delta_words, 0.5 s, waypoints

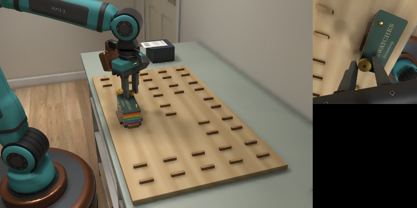R -86 476 932, 0 100 1, -65 0 -76, 31. Camera 565, 0 49 87, 100 0 0

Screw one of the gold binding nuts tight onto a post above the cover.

R away 1 cw 15 close 20
